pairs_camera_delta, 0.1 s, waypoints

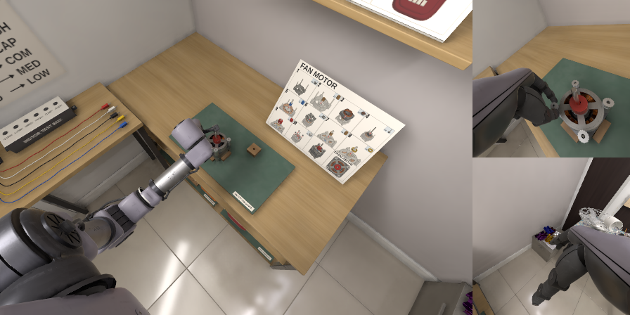R 430 385 463, 11 14 98, 94 32 -15, 96, tips 15 -12 123, 26 105 124, 5 106 125, -16 106 122, -40 102 103. L -128 -73 858, 21 44 88, 38 79 -48, 2, tips 14 -34 124, 21 -58 125, 5 -44 71, -11 -40 63, -27 -38 57. Base. Head 43 63. Camera 833, 0 -45 -89

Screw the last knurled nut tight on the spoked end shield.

R: position x=+0 y=-1 z=+0 rotation rx=+0.0 ry=-0.3 rz=+0.2 | L: position x=-1 y=-1 z=-1 rotation rx=+0.4 ry=+7.3 rz=+13.4 grip=-2 thumb thumb_x=+2 thumb_y=-9 thumb_z=-3 index index_x=-1 index_y=+8 index_z=-3 middle middle_x=+0 middle_y=+0 middle_z=-2 ring ring_x=+0 ring_y=+0 ring_z=-2 little little_x=+0 little_y=+0 little_z=-1 | base forward=+0 left=+0 turn_left=+0.0 | head pan=-0.2 tilt=+0.0
